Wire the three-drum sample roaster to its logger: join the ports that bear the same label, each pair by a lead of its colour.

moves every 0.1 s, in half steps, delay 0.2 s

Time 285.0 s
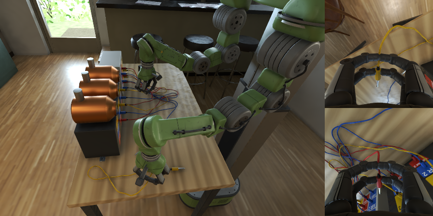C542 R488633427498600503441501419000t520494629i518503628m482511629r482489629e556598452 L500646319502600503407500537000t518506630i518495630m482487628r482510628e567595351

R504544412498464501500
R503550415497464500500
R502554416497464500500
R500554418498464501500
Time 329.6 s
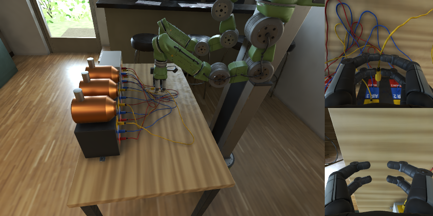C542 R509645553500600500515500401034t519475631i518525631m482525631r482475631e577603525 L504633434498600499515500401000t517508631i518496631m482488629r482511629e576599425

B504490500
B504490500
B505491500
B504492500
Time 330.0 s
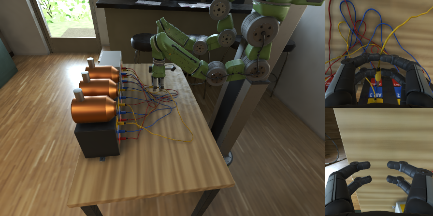C542 R506644558500600500515500401034t519475631i518525631m482525631r482475631e574603529 L501633438498600499515500401000t517508631i518496631m482488629r482511629e573599429

B503493500
B503494500
B502495500
B501497500
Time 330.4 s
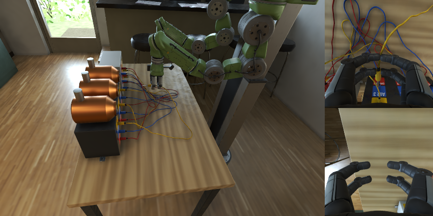C542 R504645561500600500515500401034t519475631i518525631m482525631r482475631e572603532 L499633441498600499515500401000t517508631i518496631m482488629r482511629e571599432

hold
B501499500
B501498500
B502497500
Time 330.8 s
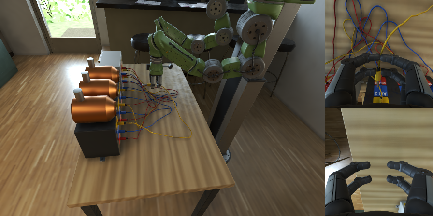C542 R504645562500600500515500401034t519475631i518525631m482525631r482475631e572603533 L499632442498600499515500401000t517508631i518496631m482488629r482511629e571599433

B502496500
B503494500
B503492500
B504491500
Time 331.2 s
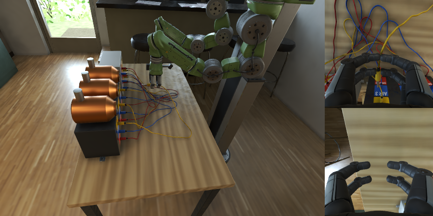C542 R503644563500600500515500401034t519475631i518525631m482525631r482475631e571603535 L498632443498600499515500401000t517508631i518496631m482488629r482511629e570599434

B504491500
B505491500
B505490500
B505490500
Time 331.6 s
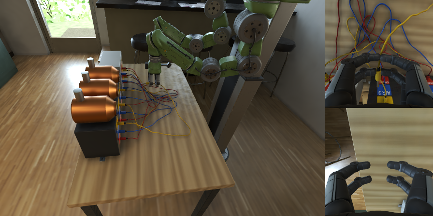C542 R501645566500600500515500401034t519475631i518525631m482525631r482475631e568603538 L496632447498600499515500401000t517508631i518496631m482488629r482511629e568599438

B504491500
B504492500
B503492500
B503493500
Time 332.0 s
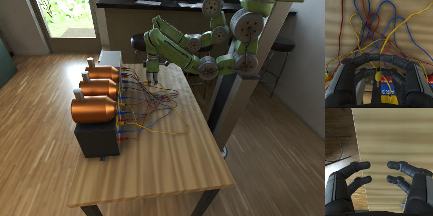C542 R498645570500600500515500401034t519475631i518525631m482525631r482475631e567603541 L494633450498600499515500401000t517508631i518496631m482488629r482511629e566599441

B503494500
B502496500
B501497500
hold
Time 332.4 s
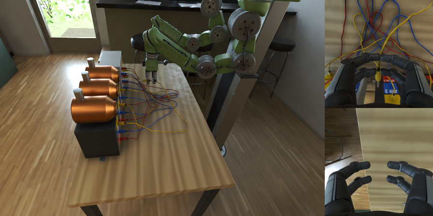C542 R497644572500600500515500401034t519475631i518525631m482525631r482475631e565603544 L492632453498600499515500401000t517508631i518496631m482488629r482511629e564599443

hold
B501498500
B502496500
B503495501
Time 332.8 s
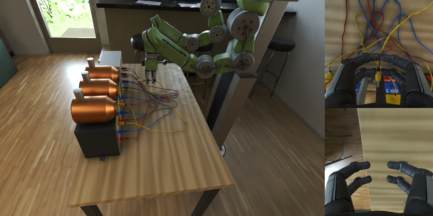C542 R497644573500600500515500401034t519475631i518525631m482525631r482475631e565603544 L492632454498600499515500401000t517508631i518496631m482488629r482511629e564599444

B503494500
B503492500
B504491500
B504491500
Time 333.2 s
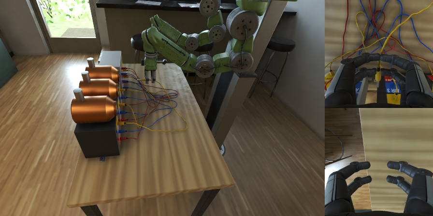C542 R495645575500600500515500401034t519475631i518525631m482525631r482475631e563603547 L490633456498600499515500401000t517508631i518496631m482488629r482511629e562599447

B505491500
B504490500
B505490500
B504491500
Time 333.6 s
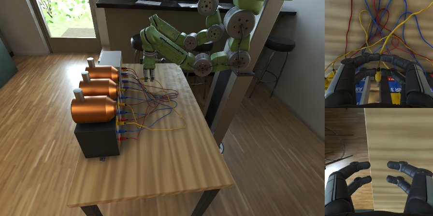C542 R493644578500600500515500401034t519475631i518525631m482525631r482475631e561603549 L489632459498600499515500401000t517508631i518496631m482488629r482511629e560599449

B504492500
B504492500
B504493500
B503494500
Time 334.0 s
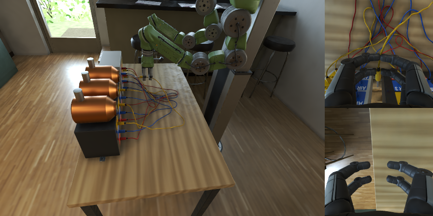C542 R491645582500600500515500401034t519475631i518525631m482525631r482475631e559603553 L486633462498600499515500401000t517508631i518496631m482488629r482511629e558599453

B502496500
B501497500
hold
B500498500
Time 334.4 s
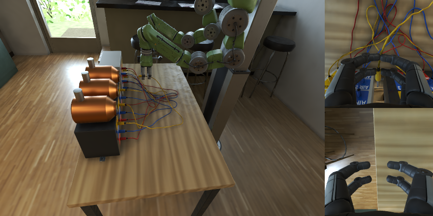C542 R489645584500600500515500401034t519475631i518525631m482525631r482475631e557603556 L484632465498600499515500401000t517508631i518496631m482488629r482511629e556599455

B501497500
hold
hold
hold
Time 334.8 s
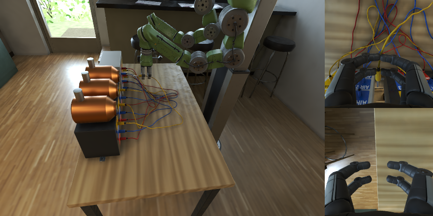C542 R489644585500600500515500401034t519475631i518525631m482525631r482475631e557603556 L484632465498600499515500401000t517508631i518496631m482488629r482511629e556599456

hold
hold
hold
hold
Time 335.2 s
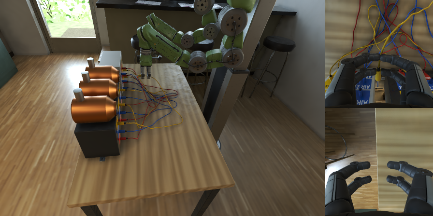C542 R489645585500600500515500401034t519475631i518525631m482525631r482475631e557603556 L484633466498600499515500401000t517508631i518496631m482488629r482511629e556599456

L498496510
L494494524
L488490545
L481486564
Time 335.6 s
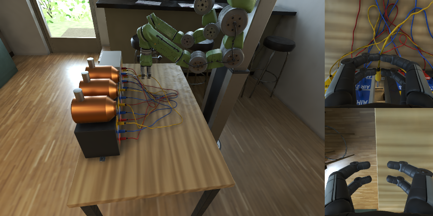C542 R489644585500600500515500401034t519475631i518525631m482525631r482475631e557603556 L484632466498600499515500401000t517508631i518496631m482488629r482511629e556599457

L476486582
L472490596
L470494603
L470500603
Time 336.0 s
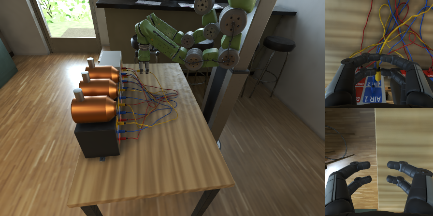C542 R489644585500600500515500401034t519475631i518525631m482525631r482475631e557603556 L479630481498600499515499401000t517508631i518496631m482488629r482511629e548596464

L468510601
L469520596
L466526580503502503500
L463528558
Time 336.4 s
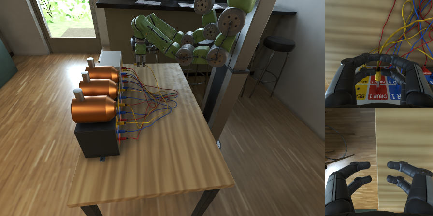C542 R489645585500600500515500401034t519475631i518525631m482525631r482475631e557603556 L473631500499600498515499401000t517508631i518496631m482488629r482511629e540596472

L464522531
L467514507
L478506496
L489502494
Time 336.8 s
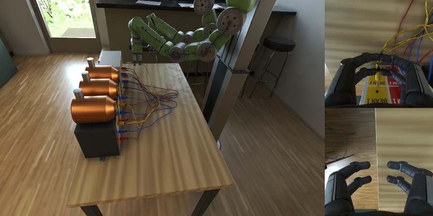C542 R489645585500600500515500401034t519475631i518525631m482525631r482475631e557603556 L465636513498600499514499401000t517508631i518496631m482488629r482511629e532597480

hold
L500498497
L502498499
hold
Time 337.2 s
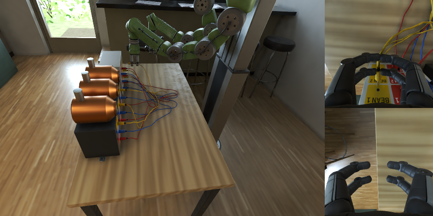C542 R489644585500600500515500401034t519475631i518525631m482525631r482475631e557603556 L462637513498600499514500401000t517508631i518496630m482488629r482511629e529597480

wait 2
L499498498
L493498498
L489498496
L490498495500498500500
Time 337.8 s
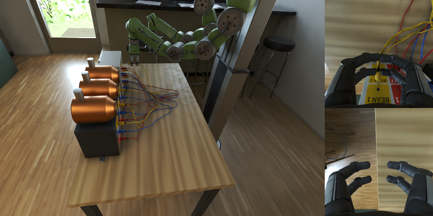C542 R489645585500600500515500401034t519475631i518525631m482525631r482475631e557603556 L461637513498600500514500401000t517508631i518496630m482488629r482511629e529597480

L490498495
L492498497
L492496497
L492496497
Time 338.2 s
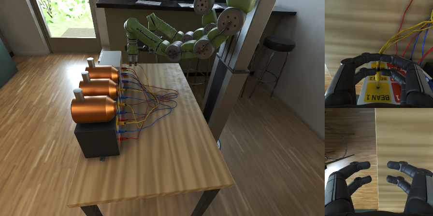C542 R489645585500600500515500401034t519475631i518525631m482525631r482475631e557603556 L459637513498600499515500401000t517508631i518496630m482488629r482511629e527595480

L490496498
L490498498
L489498496501500502500
L490498495
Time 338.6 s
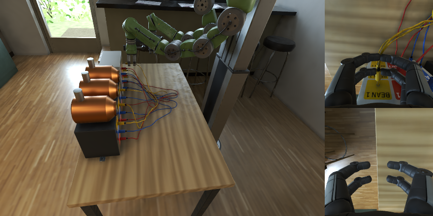C542 R489645585500600500515500401034t519475631i518525631m482525631r482475631e557603556 L457637512498600499515500401000t517508631i518496630m482488629r482511629e525594480

L488498495500500503500
L489498496500500503500
L489498496501502504500
L488496495500502506500
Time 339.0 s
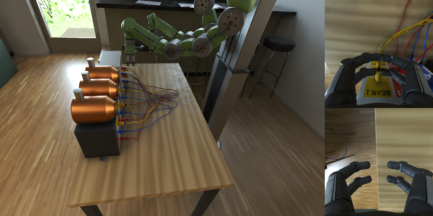C542 R489644585500600500515500401034t519475631i518525631m482525631r482475631e557603556 L454637512497600500515500401000t517508631i518496630m482489629r482511629e524593480

L483496493
L479496494498500504500
L479498494
L483498496
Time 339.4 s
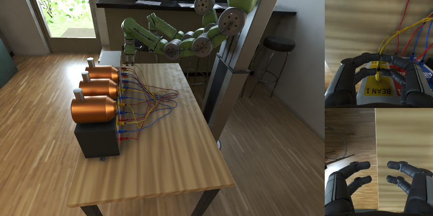C542 R489644585500600500515500401034t519475631i518525631m482525631r482475631e557603556 L453637512495600500514500401000t517508631i518496630m482489629r482511629e524593480

L485496495
L482496494
L476496494
L474496494
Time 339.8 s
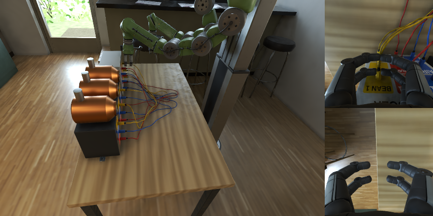C542 R489644585500600500515500401034t519475631i518525631m482525631r482475631e557603556 L451637512494600499515500401000t517508631i518496630m482489629r482511629e522592481

L469496492
L467496492
L467496492
L493506498500500500500
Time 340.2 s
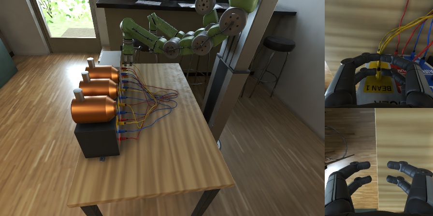C542 R490644585500600500515500401034t519475631i518525631m482525631r482475631e557603556 L451637512494600499515500401000t517508631i518496630m482489629r482511629e522591481

hold
hold
Lm500529478
hold
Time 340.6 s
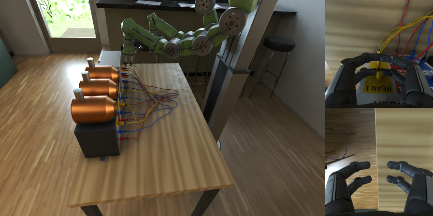C542 R489644585500600500515500401034t519475631i518525631m482525631r482475631e557603556 L451638512493600500516501401000t517508631i518496630m482489628r482512628e523593480

hold
hold
hold
L499502498
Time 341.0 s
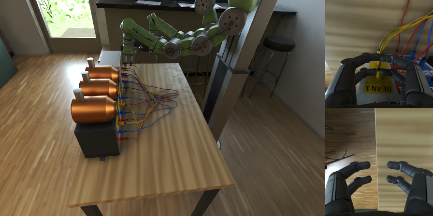C542 R489644585500600500515500401034t519475631i518525631m482525631r482475631e557603556 L451638512493600500516501401000t517508631i518496630m482489628r482512628e523593480

L506502500
L506504500
hold
hold
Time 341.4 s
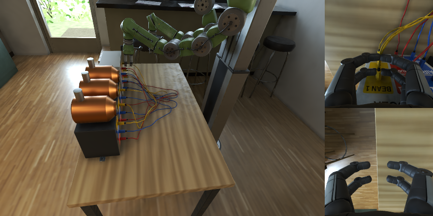C542 R488645585500600500515500401034t519475631i518525631m482525631r482475631e557603556 L451638512493600500515501401000t517508631i518496630m482489628r482511628e523593480

L503504500500500497500i500530472m500529478r500470478
Lt501487493i500519487m500520491r500479491
Lt501510507i500491506m500494508r500505508
L503504500t501528511i500466512m500473514r500523512
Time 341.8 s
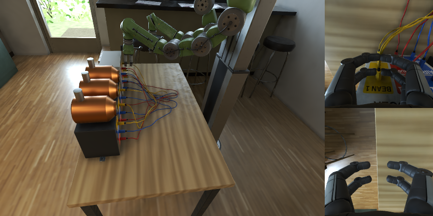C542 R489644585500600500515500401034t519475631i518525631m482525631r482475631e557603556 L451638512494600500516501401000t517508631i518496631m482489628r482511629e523593480

L508500501t501533509i500460510m500468512r500531512
L515486503t501524505i500467506m500472507r500528507
L532468504t500509501i500486501m500488502r500513503
L554458504t500501500i500497500m500498500r500503500
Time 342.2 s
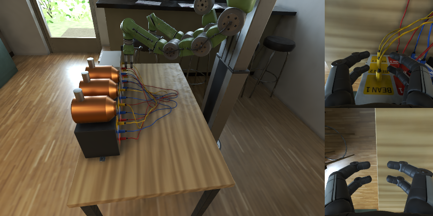C542 R489645585500600500515500401034t519475631i518525631m482525631r482475631e557603556 L452637512494600500515500401054t518536642i518466643m482465642r482534642e523593481

L572450507500500497500i500501500
L583448510500500494500t500501500
L584454512501500492500
L577460510499500490500
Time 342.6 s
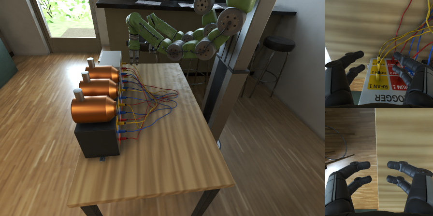C542 R489644585500600500515500401034t519475631i518525631m482525631r482475631e557603556 L463629514495600500515501401066t518540642i518458643m482458643r482541643e529594480

L558470506
L539480503499500493500
L524490500
Re498502501 L513494500e507480496
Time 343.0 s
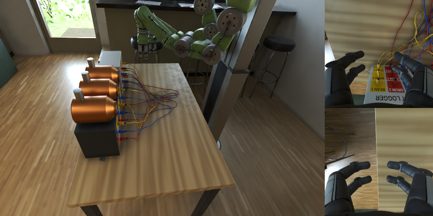C542 R489644585500600500515500401034t519475631i518525631m482525631r482475631e557603556 L477622516499600500515500401066t518541643i518459643m482459643r482541643e538588479

L507496499
L504498499
hold
hold
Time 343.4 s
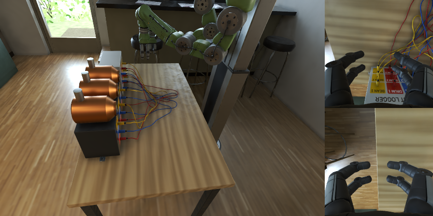C542 R489645585500600500515500401034t519475631i518525631m482525631r482475631e557603556 L479621516501600500515500401066t518541643i518459643m482459643r482541643e540584479

hold
hold
L503498497
hold
